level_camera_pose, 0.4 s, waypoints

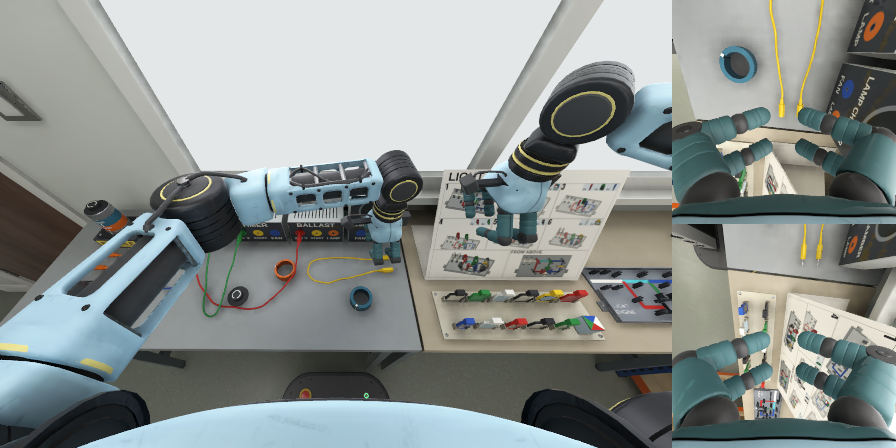R 268 333 252, 0 100 0, -11 0 99, 23, tips 19 -20 109, 19 20 109, -19 20 109, -19 -20 109. L 99 466 289, 0 100 0, -12 0 99, 23, tips 19 20 109, 19 -20 109, -19 -19 109, -19 19 109. Base. Head 0 52. Camera 592, 0 79 62, 100 0 0
R567583313500600500489500599023t500500500i500500500m500500500r500500500 L525617322500600500488500599023t500500500i500500500m500500500r500500500 B500500500 E500500

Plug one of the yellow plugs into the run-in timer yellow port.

L524616322500600500488500599023i500499500 B499478500 E499500
